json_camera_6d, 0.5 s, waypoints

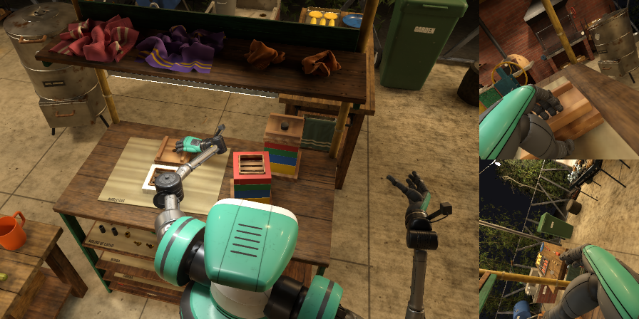R 498 53 1134, -39 -74 55, 84 -5 53, 96, tips 15 -12 123, 21 106 124, 4 106 125, -13 107 122, -28 104 102. L -239 -46 1717, -34 38 86, 88 44 15, 49, tips 15 -15 125, 21 -78 125, 4 -79 125, -13 -79 121, -27 -81 109. Base. Camera 1264, 0 -68 -73
{"right": {"position": [0.498, 0.053, 1.134], "rotation": [0.364, -0.673, -0.643, 0.844, -0.053, 0.534], "gripper": 0.096, "thumb": [0.015, -0.012, 0.123], "index": [0.021, 0.106, 0.124], "middle": [0.004, 0.106, 0.125], "ring": [-0.013, 0.107, 0.122], "little": [-0.028, 0.104, 0.102]}, "left": {"position": [-0.239, -0.046, 1.717], "rotation": [0.324, -0.812, 0.485, 0.883, 0.444, 0.154], "gripper": 0.049, "thumb": [0.015, -0.015, 0.125], "index": [0.021, -0.078, 0.125], "middle": [0.004, -0.079, 0.125], "ring": [-0.013, -0.079, 0.121], "little": [-0.027, -0.081, 0.109]}, "base": [0.000, 0.000, 0.000]}

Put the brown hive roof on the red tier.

{"right": {"position": [0.497, 0.054, 1.134], "rotation": [0.364, -0.673, -0.643, 0.844, -0.053, 0.534], "gripper": 0.096, "thumb": [0.015, -0.012, 0.123], "index": [0.021, 0.106, 0.124], "middle": [0.004, 0.106, 0.125], "ring": [-0.013, 0.107, 0.122], "little": [-0.028, 0.104, 0.102]}, "left": {"position": [-0.239, -0.047, 1.717], "rotation": [0.324, -0.812, 0.485, 0.883, 0.444, 0.154], "gripper": 0.030, "thumb": [0.015, -0.025, 0.125], "index": [0.021, -0.069, 0.125], "middle": [0.004, -0.070, 0.125], "ring": [-0.013, -0.070, 0.121], "little": [-0.027, -0.070, 0.109]}, "base": [0.000, 0.001, 0.000]}
